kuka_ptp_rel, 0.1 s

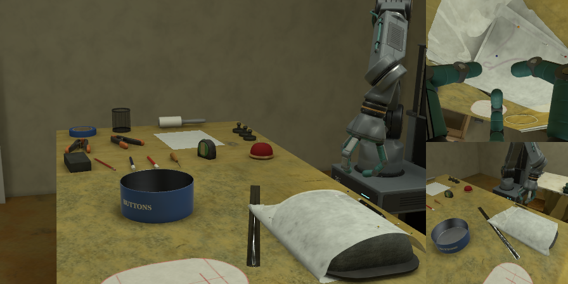R joints -54 22 102 -32 56 -40, 396 372 137, 26 -1 -97, 0 100 -1, 42, tips 0 -30 134, 25 14 133, -25 14 133. Torso joints 414. Camera 1079 1446 524, -28 -93 -25, -96 28 1

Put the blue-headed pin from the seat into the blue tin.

PTP_REL {A1 -0.59, A2 0.44, A3 1.42, A4 -3.17, A5 -1.95, A6 4.56}
GRIP(38.3)
SET_thumb({thumb_x 0.0, thumb_y 0.9, thumb_z 0.1})
SET_index({index_x -1.6, index_y -0.4, index_z -0.3})
SET_middle({middle_x 2.1, middle_y -0.4, middle_z -0.3})
